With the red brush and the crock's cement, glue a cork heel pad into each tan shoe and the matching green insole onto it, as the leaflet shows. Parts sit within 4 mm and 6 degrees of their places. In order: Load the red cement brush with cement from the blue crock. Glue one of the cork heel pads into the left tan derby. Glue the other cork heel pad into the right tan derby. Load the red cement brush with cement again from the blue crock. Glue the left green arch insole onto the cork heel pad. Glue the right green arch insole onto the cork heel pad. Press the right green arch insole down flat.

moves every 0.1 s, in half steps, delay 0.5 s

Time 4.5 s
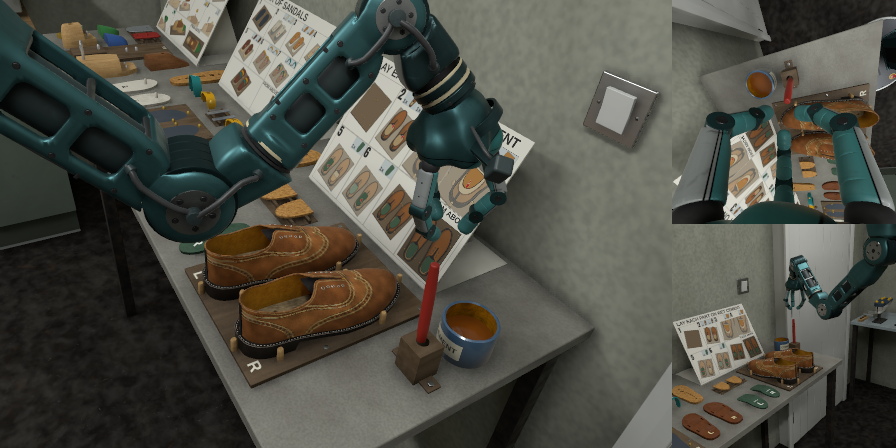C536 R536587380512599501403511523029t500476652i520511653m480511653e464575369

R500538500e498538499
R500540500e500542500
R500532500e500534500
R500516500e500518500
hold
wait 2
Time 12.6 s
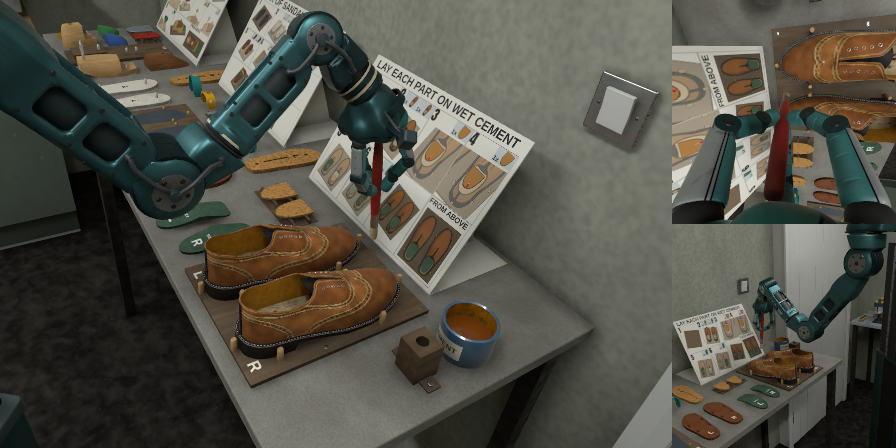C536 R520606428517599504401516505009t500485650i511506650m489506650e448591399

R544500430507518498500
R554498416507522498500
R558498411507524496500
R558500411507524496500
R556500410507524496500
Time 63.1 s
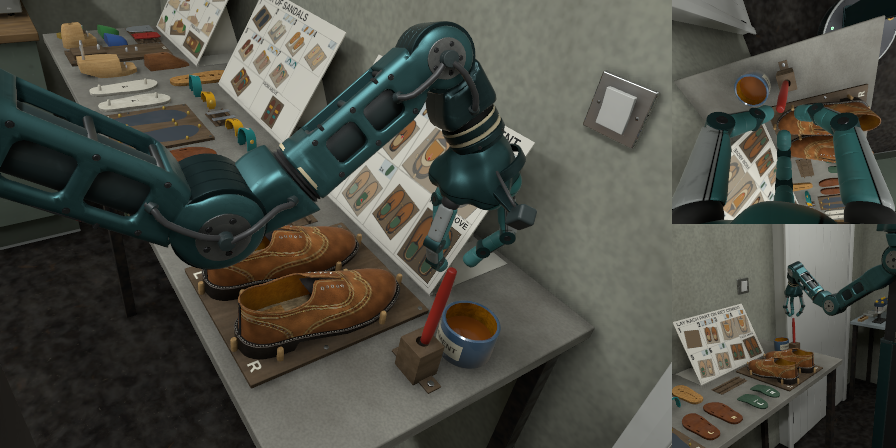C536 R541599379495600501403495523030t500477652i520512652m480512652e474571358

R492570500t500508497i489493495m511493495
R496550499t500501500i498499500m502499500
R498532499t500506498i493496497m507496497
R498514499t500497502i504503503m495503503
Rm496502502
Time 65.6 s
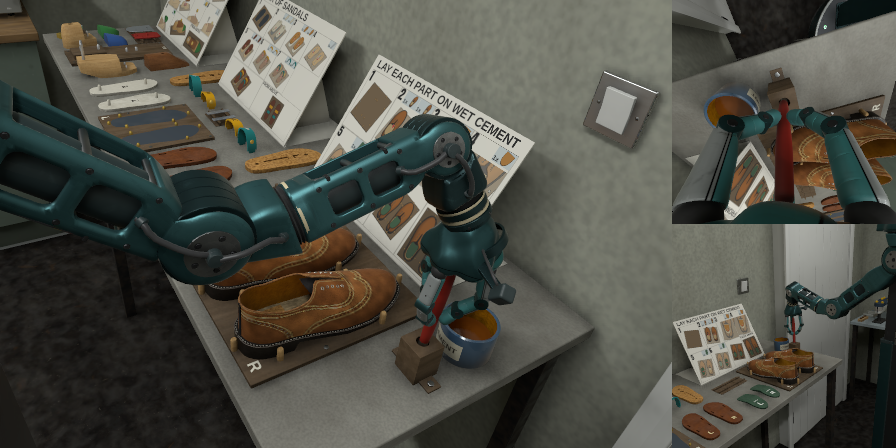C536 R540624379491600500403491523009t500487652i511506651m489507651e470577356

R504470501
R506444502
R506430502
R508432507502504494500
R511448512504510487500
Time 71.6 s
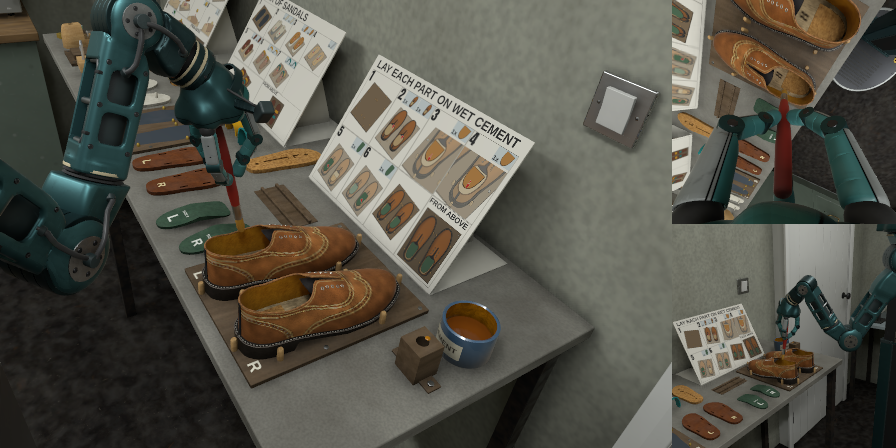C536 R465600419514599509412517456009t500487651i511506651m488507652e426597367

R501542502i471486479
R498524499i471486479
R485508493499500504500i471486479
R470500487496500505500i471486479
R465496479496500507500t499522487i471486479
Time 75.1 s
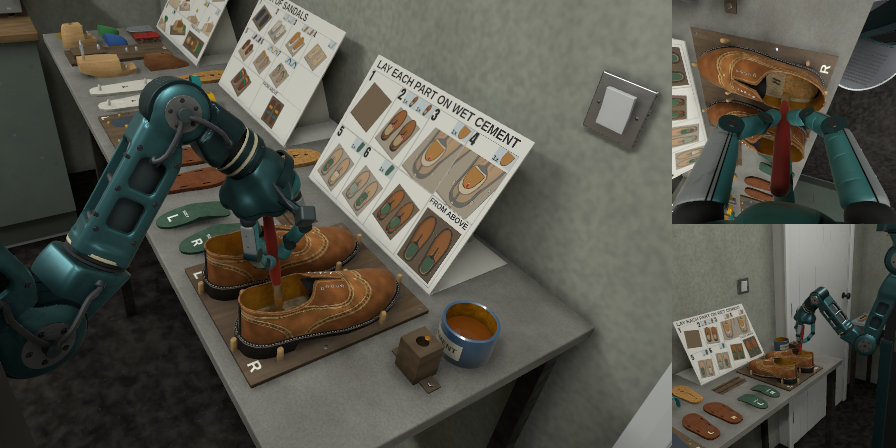C536 R484615393515598509403517481009t500487651i511506651m488507651e426605346

R494498471496500505500t499522487i471487479
R511500476t499522487i471487479
R524502484501500498500t499522487i471487479
R532502499504500495500t499522487i471487479
R534504510504500493500t499522486i471487479m528483478
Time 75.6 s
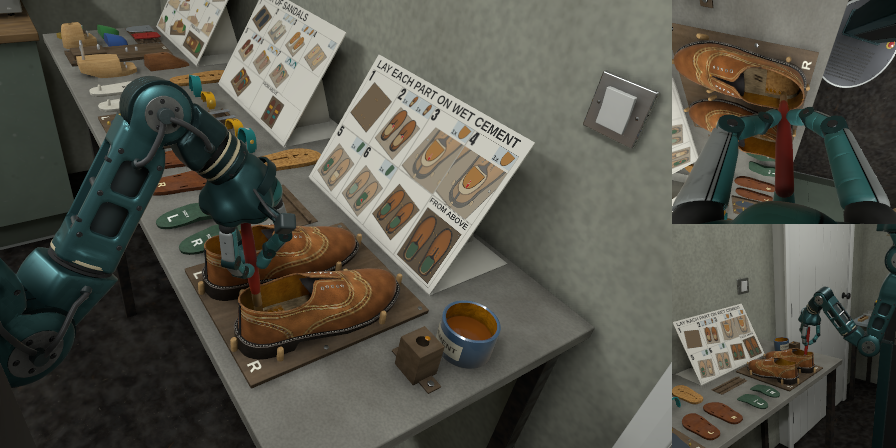C536 R477615387509599506403510480009t500487651i511506651m488507651e424606344

R537506522505500491500t499522486i471487479m528483478
R534504525505500491500t499522486i471487479m528483478
R520494518t499523486i471488479m528483478
R506478508t499522487i471488480m528483478
R498450501t499522487i471488480m528483478
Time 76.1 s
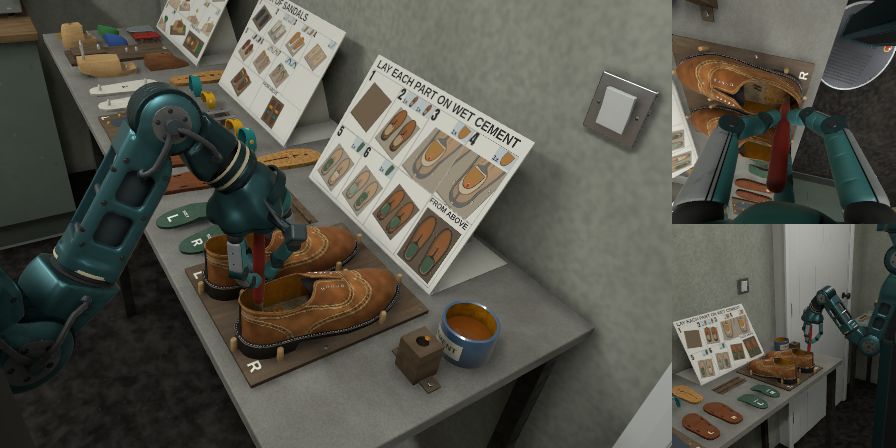C536 R482615385511599507403512480009t500487652i511506651m488507651e425605343

R497430497t499522487i471488480m528483478
R514424496499506502500t499522486i471488479m528483478
R540432493499512504500t499522486i471488479m528483478
R574450489496518507500t499522486i471488479m528483478
R600466486495524509500t499522486i471488479m528483478
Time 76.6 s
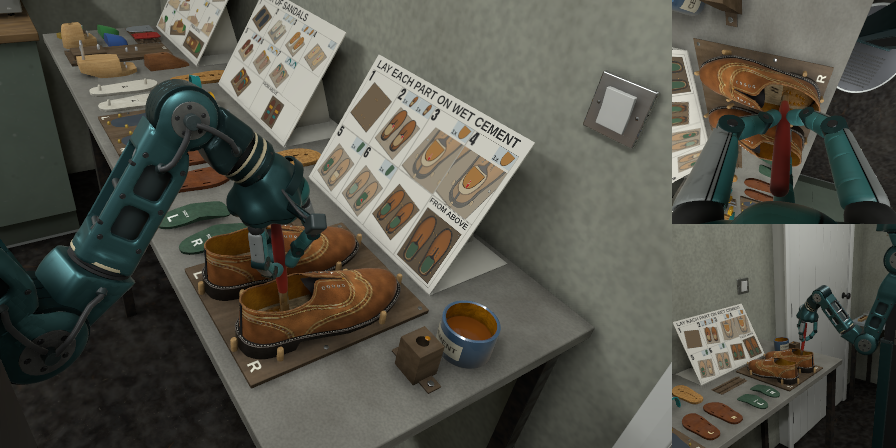C536 R487610388515598509403516481009t500487651i511506651m488507651e429604347

R613480484497526511500t499522486i471488479m528483478
R614492482497526510500t499522486i471488479m528483478
R612508481498526508500t499522486i471488479m528483478
R607524484496526507500t499522486i471488479m528483478
R600540486496524507500t499522486i471488479m528483478
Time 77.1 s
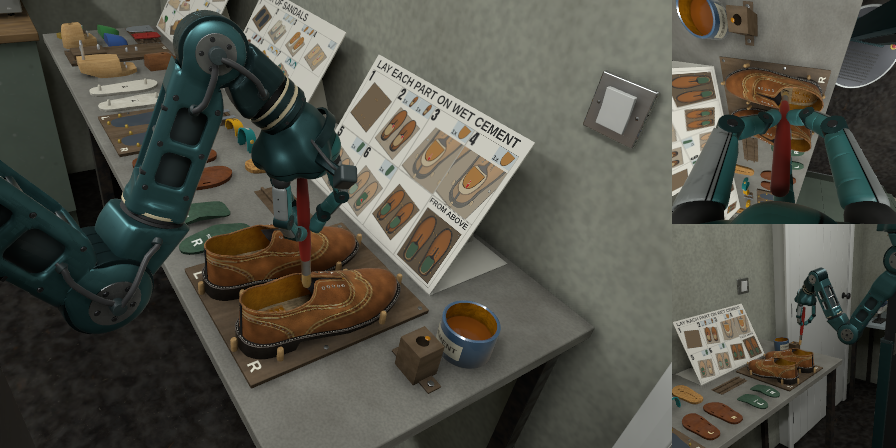C536 R500595386511599506401512493009t500487651i511506651m488507651e447594357

R589550489498520506500t499522486i471488479m528483478
R566544490499514504500t499522486i471488479m528483478
R542532494500510500500t499522486i471488479m528483478
R520516498t499522486i471488479m528483478
Rt499522486i471488479m528483478
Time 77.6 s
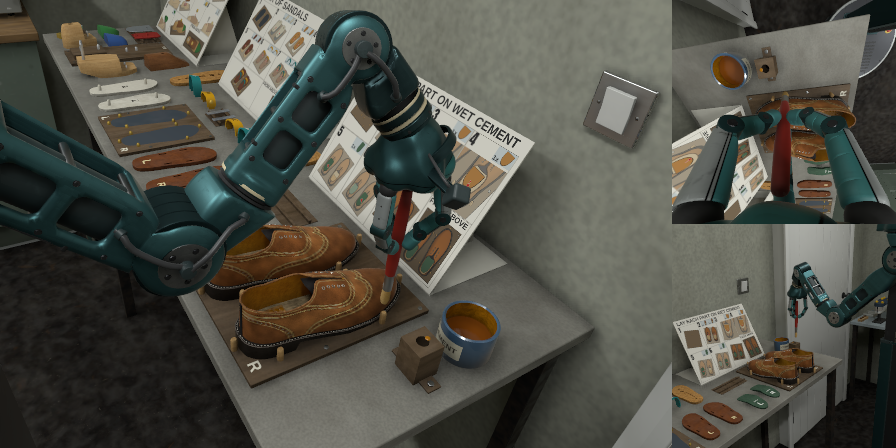C536 R528598381502600501401502515009t500487651i511506651m488507651e464582358

Rt499522486i471488479m528483478
R498500501500500500500t499522486i471488479m528483478
Rt499522486i471488479m528483478
R500502500t499522486i471488479m528483478
R502504499t499522486i471488479m528483478
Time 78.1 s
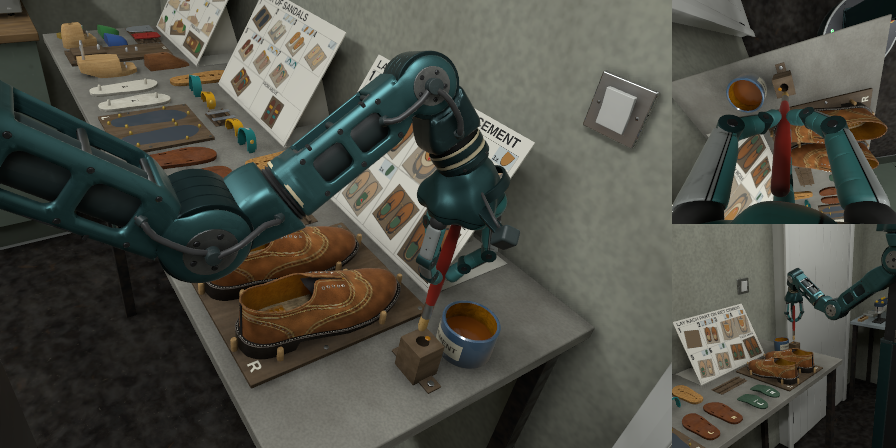C536 R539605379500600500403500523009t500487651i511506651m488507651e469578357

R503510497t499522486i471488479m528483478
R504518495t499522486i471488479m528483478
R504530495499500502500t499522486i471488479m528483478
R503540497t499522486i471488479m528483478
R501548498t499522486i471488479m528483478
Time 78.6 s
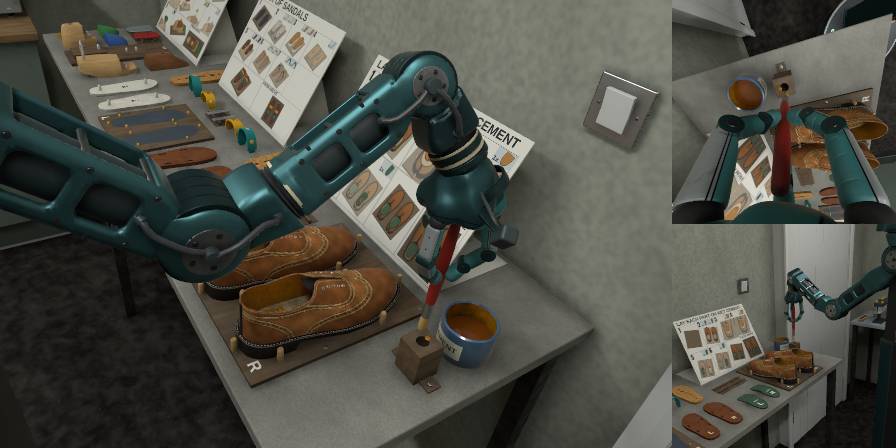C536 R539606380500600500403500523009t500487651i511506651m488507651e468578357

R498552499t499522486i471488479m528483478
R500550500t499522486i471488479m528483478
R500540500t499522486i471488479m528483478
R500526500t499522486i471488479m528483478
R500512500t499522486i471488479m528483478
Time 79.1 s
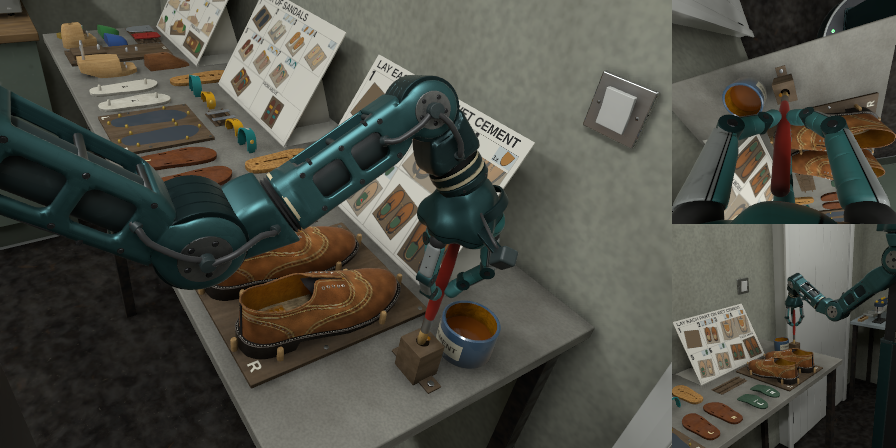C536 R539616379499600500403499523009t500487651i511506651m488507651e467580356

Rt499522486i471488479m528483478
Rt499522486i471488479m528483478
Rt499522486i471488479m528483478
Rt499517490i478491486m522486485
Rt500506497i492497496m508495496
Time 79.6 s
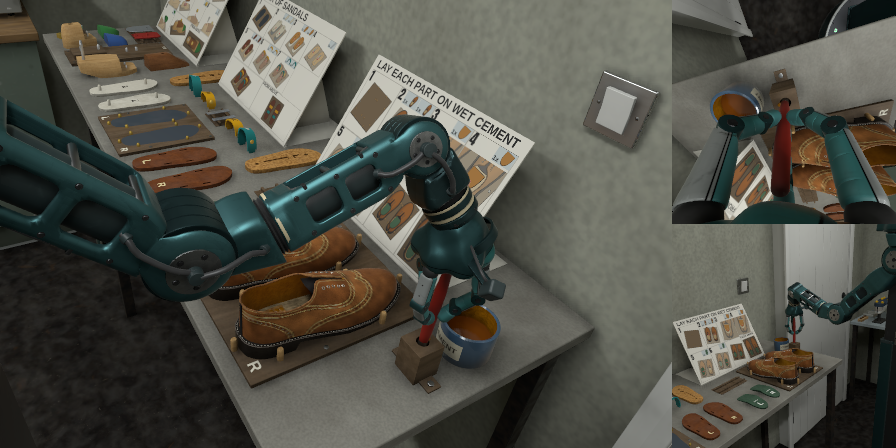C536 R539623379500600500403500523009t500487651i511506651m488507651e465583355

R498502499t500499500i501500500m499500500
Rt500499500
Rt500498500i501501500m499501500
Rt500498500i501501500m499501500
Rt500494500i506503500m495503500
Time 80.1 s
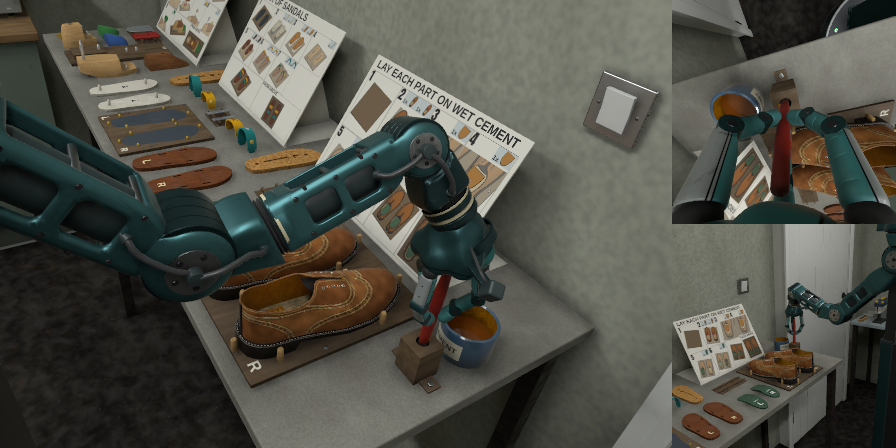C536 R539623379500600500403500523010t500487651i511506651m488507651e465583355

Rt500488500i512507500m489506500
Rt500484501i515509501m485508501
Rt500482501i517510501m483510501
Rt500483500i516509500m485509500
Rm490506500
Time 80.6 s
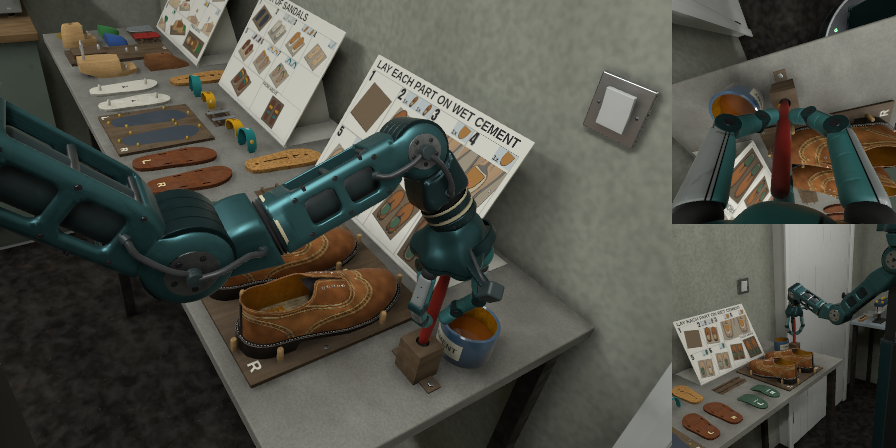C536 R539623379500600500403500523020t500481652i515509652m484509652e465583355

Rt500494500
hold
hold
hold
hold
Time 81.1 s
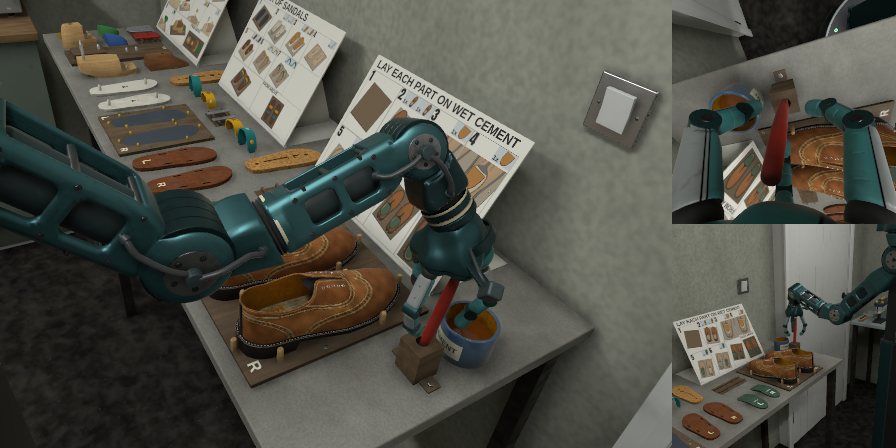C536 R539623379500600500403500523066t500458652i536521652m464521652e465583355

hold
R500496500
R500484500
R500468500
R500440500
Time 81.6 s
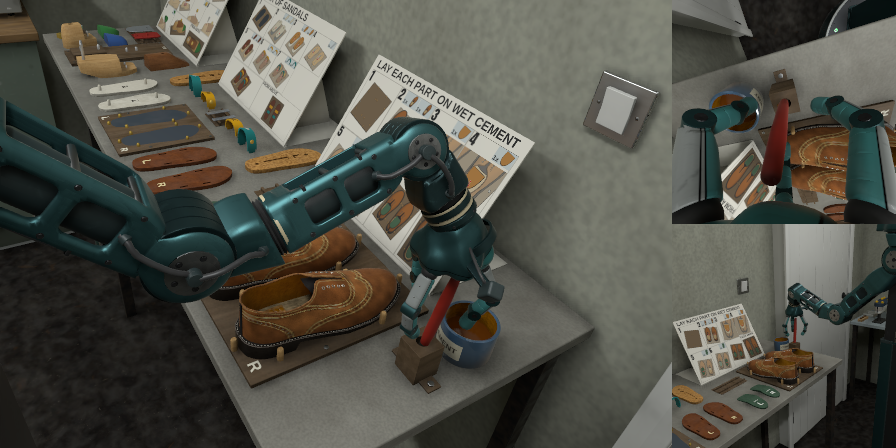C536 R539623379500600500403500523071t500456653i538522652m462522652e465583355

R498418501
R494408505499500498500
R484414512499498496500
R464436529500494492500
R442462547502488488500
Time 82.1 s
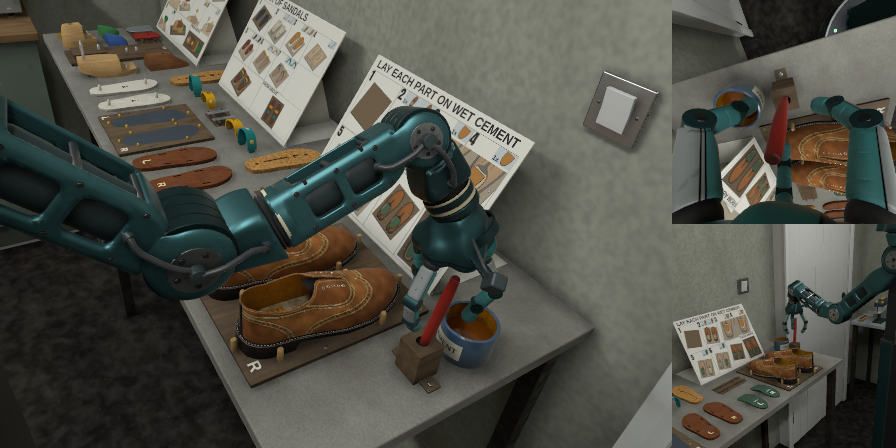C536 R539617379500600500403500523071t500456653i538522652m462522652e466581356

R421484562503484484500
R410494569503482482500
R407500572501482482500
R409502573502482480500
R409502573504480480500
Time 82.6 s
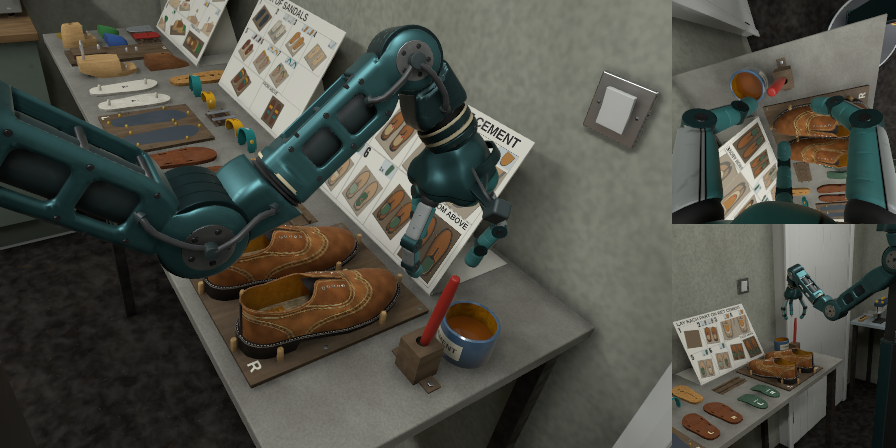C536 R533598384506600501402506519071t500456653i538522652m462522652e465580360

R407502572504480480500
R408502571504482480500
R407502572503482482500
R409502573503480482500
R409502573504480480500
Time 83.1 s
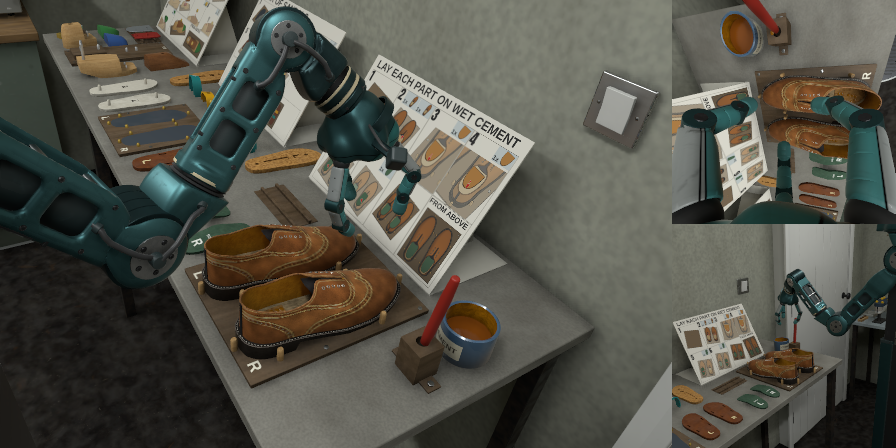C536 R509597403524597506403524503071t500456653i538522652m462522652e445591366

R410502571504482480500
R410504571504482480500
R415516568503482482500
R418530565503482482500
R426550559503484484500
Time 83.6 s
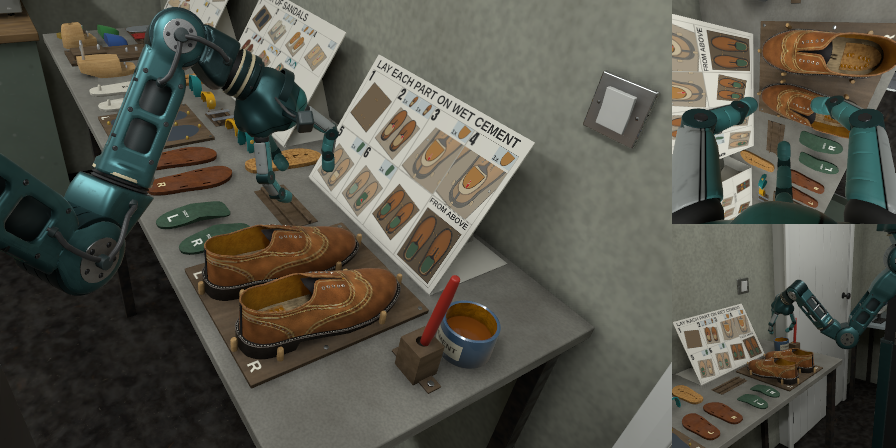C536 R486598423540591514410541487071t500456653i538522652m462522652e427597367

R431568555503486484500
R435580551502486486500
R435582549502486486500
R436584552504486487500
R436582552504486487500
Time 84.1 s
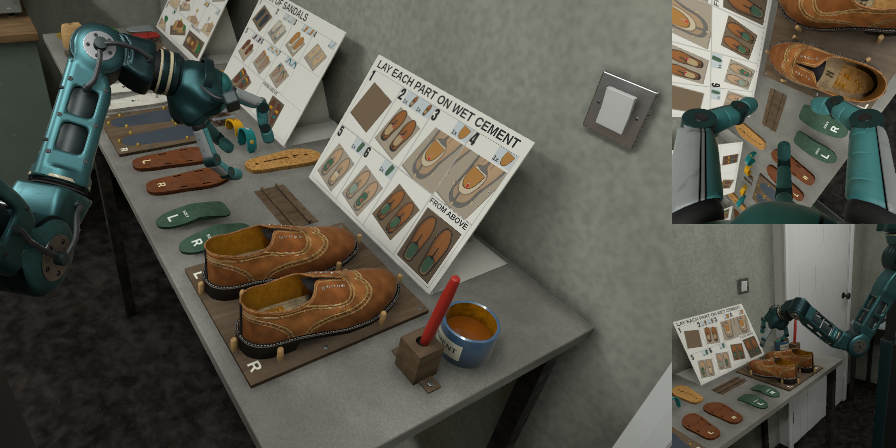C536 R464603441552582523421556475071t500456653i538522652m462522652e414599366

R439580551503486489500
R443574545503486489500
R457556533503490490500
R471536521502494494500
R486518511
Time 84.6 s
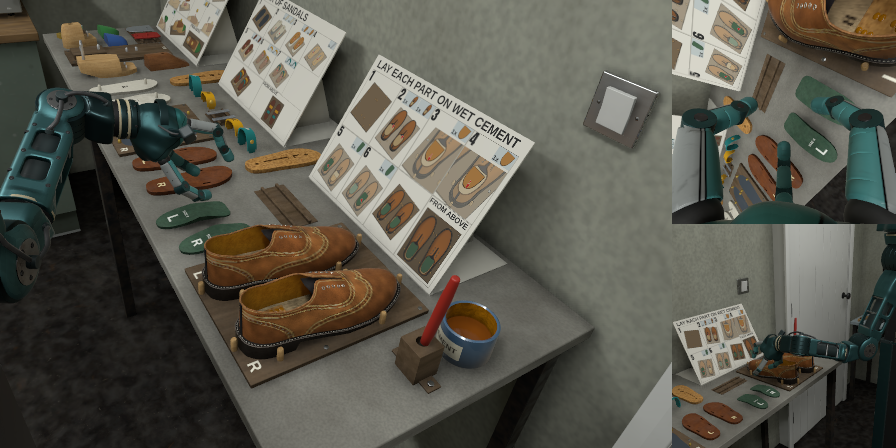C536 R446626456560573532434568467071t500456653i538522652m462522652e407600365

hold
hold
hold
R500506500
R498514499
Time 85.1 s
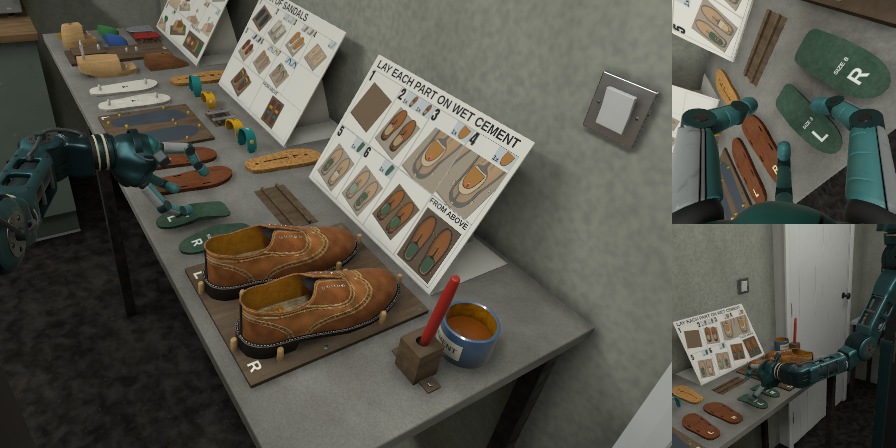C536 R437637462562569537441572464071t500456653i538522652m462522652e403596371

R496524499500498500500
R497530497
R499532498
R498528499
R498522499
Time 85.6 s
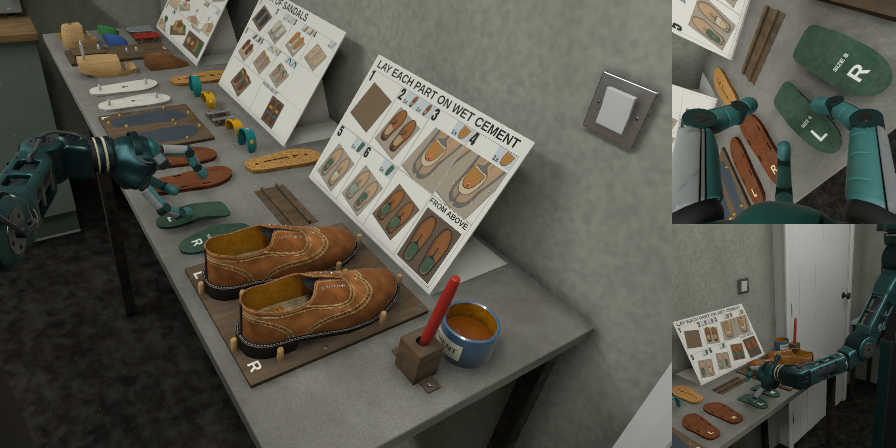C536 R437638462562569537441572464071t500456653i538522652m462522652e402596371

R500514500t500503500i498499500m502499500
R500506500t500505500i496498500m504498500
Rt500505500m504498500
R499504498t500505500i496498500m504498500
Rt500504500i496498500m504498500
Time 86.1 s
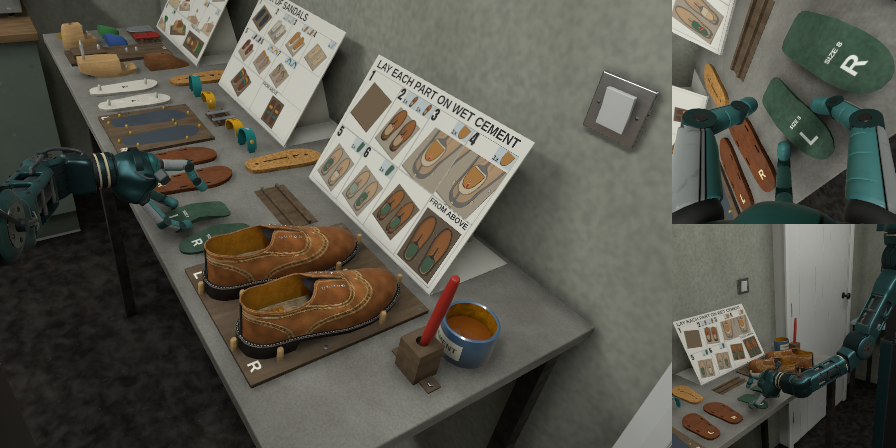C536 R437646462561569538441572464071t500456653i538522652m462522652e402595373

Rt500501500i500500501m501500500
Rt500504499i495497499m505497499
Rt500509497i488493496m512493496
Rt500514495i482489493m519489493
Ri483490494m517490494
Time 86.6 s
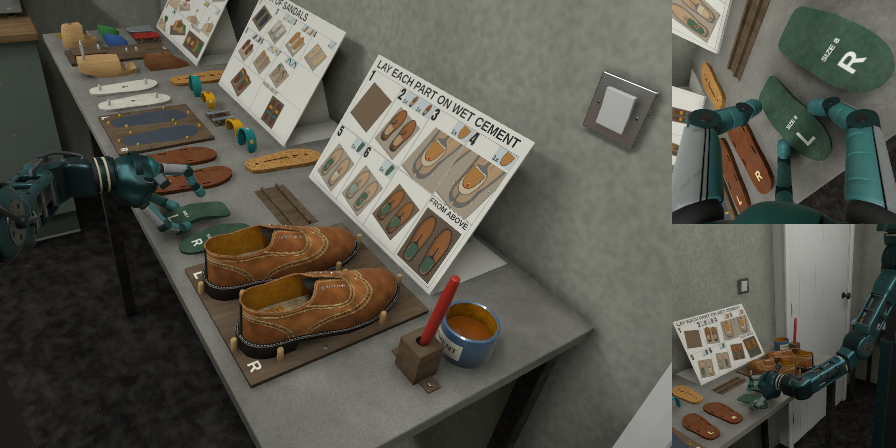C536 R437647462561569538441572464060t500463653i534520652m466519652e402595373

Rt500503499i486492496m515491496
R500500500t500489504i498499501m502499501
Ri497498501
hold
Rm504498500
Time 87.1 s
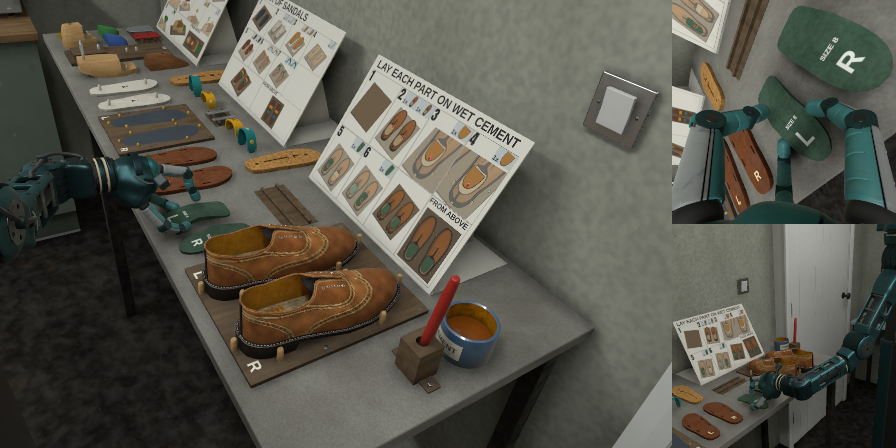C536 R436647462561569538441572463049t500476648i533519651m468519652e402595373

Ri495497500
R500496500m505497500
R500486500i494496499m505497499
R502466501m506496499
R502448499499500502500i493496498
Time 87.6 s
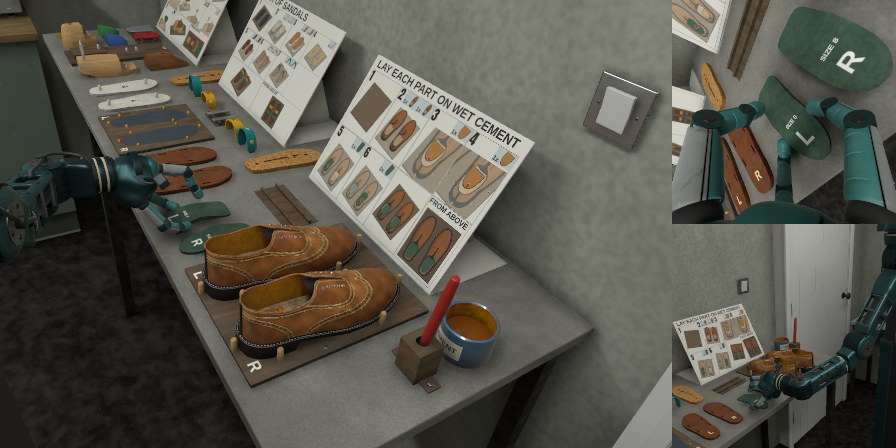C536 R436647462561569538441572464058t500465652i533519653m467519653e402595373

R505428489497500503500m507496498
R511412478496500505500i492496498
R519404464493500510500m508495497
R526400456492500514500i492495498
R532402449489500516500i491495498m509495497
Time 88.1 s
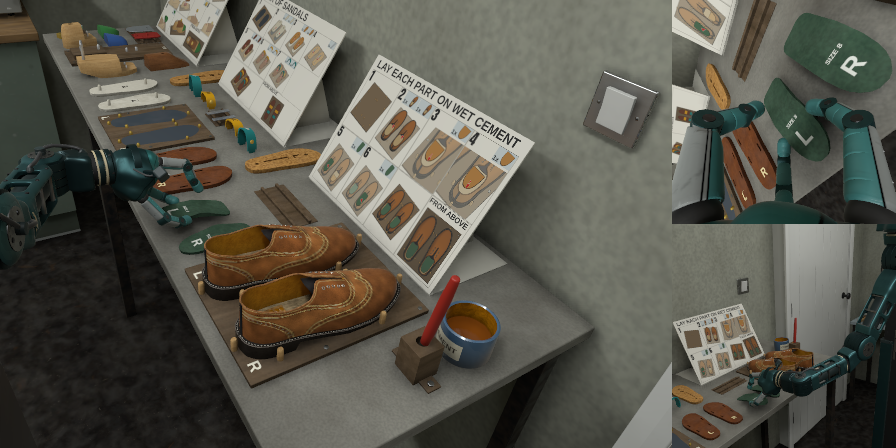C536 R437640462561570538441572463058t500465652i533519653m467519654e402597370

R534410443489500516500
R539434432486500519500i490494497m510494497
R545458420484500525500
R552478409481502528500
R556490404481502528500i489494497m511494497
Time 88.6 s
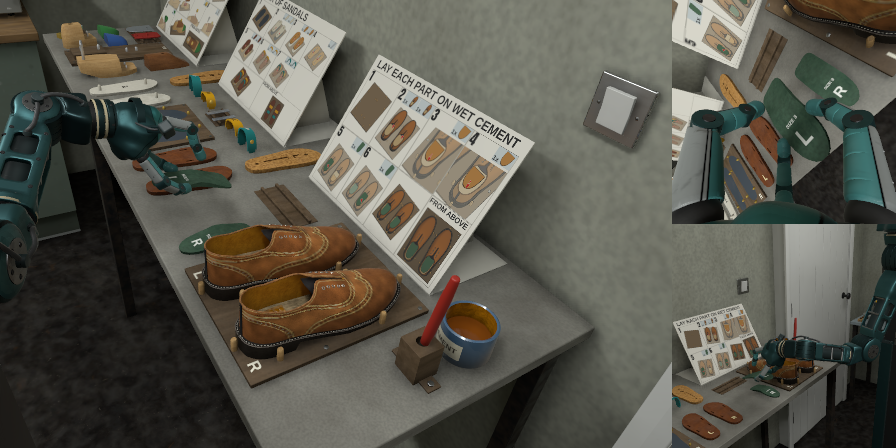C536 R441616452553578533434562459057t500465652i533519653m467519653e406601363

R556496404481500528500
R552498411481500528500i489493496
R539498432485500521500i488493496m512493497
R524498455490500514500
R511500478i488493496
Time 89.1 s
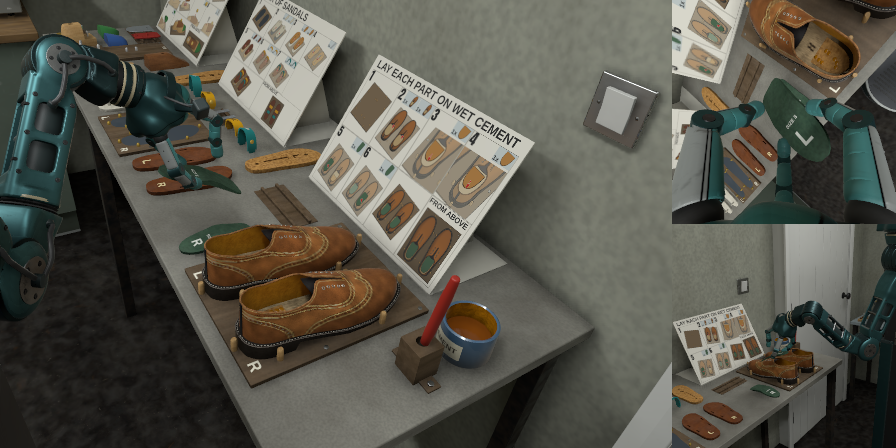C536 R453606430534592521422540452057t500465652i533519653m467519653e414602359

Rm513492496
Ri487493496
Rm514492496
Ri487492496
Rm515491496
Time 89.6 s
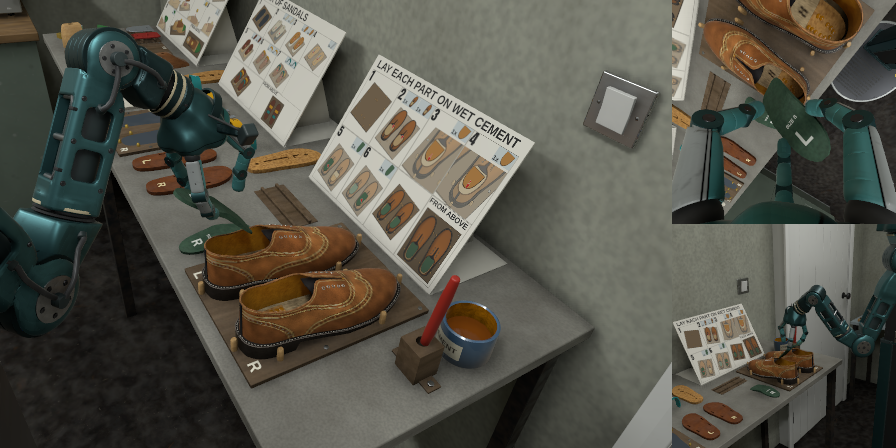C536 R461606414518598511417521448057t500465652i532519653m467519653e421602357

R502510501499502502500
R506520502499502504500i486492495
R508534502498502506500m516491495
R511544505498502506500i485491495
R516546509
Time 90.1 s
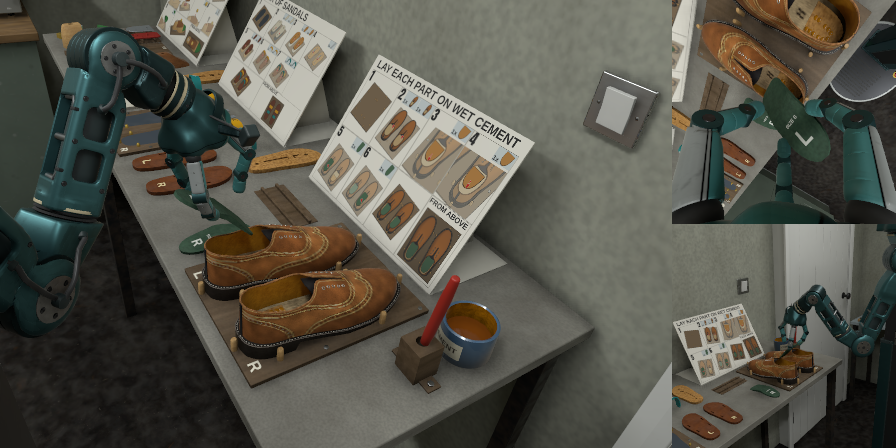C536 R461606414518598511417521448057t500465652i532519653m467519653e421602357

R521540513m517490494
R526534516500500500500
R528532517i484491495
R528532517m518490494
R526530516
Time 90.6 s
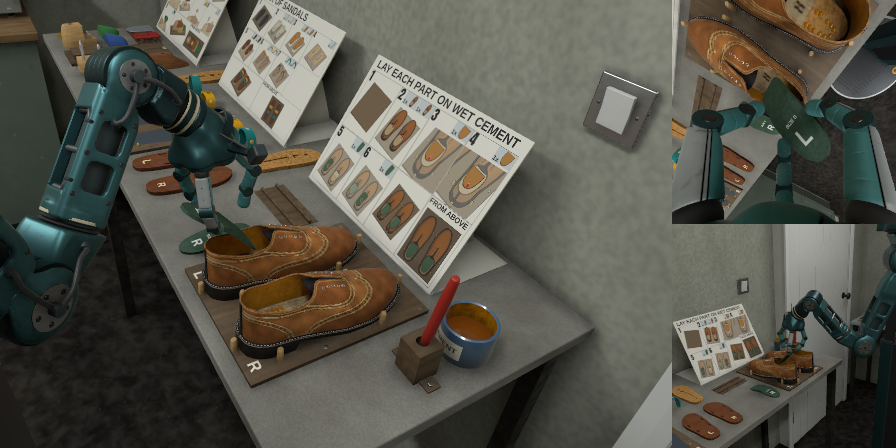C536 R464615416514599509415517449057t500465652i532519652m467519653e421603354

R523526515i483490495
R517520511m518489494
R511512505
R507506504i482490494m519489493
R504504501
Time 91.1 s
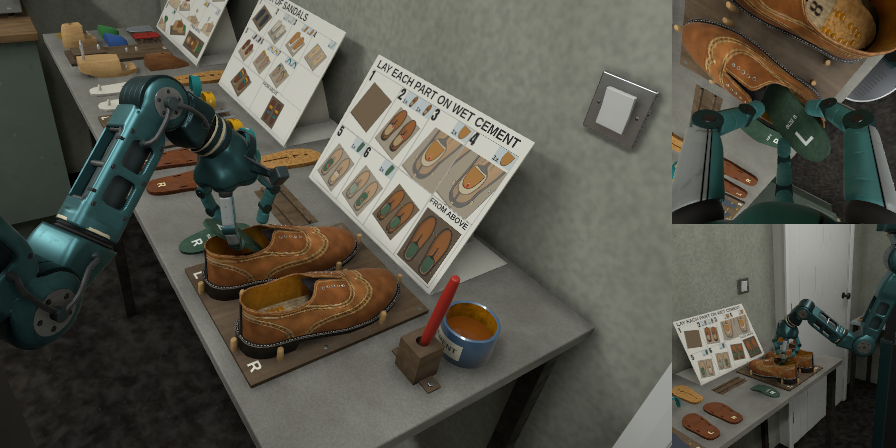C536 R471624420514599509415517449056t500465652i532519653m468519653e423603354

Rm519489493
Ri481489494
Rm520489493
hold
R498498499i480489493
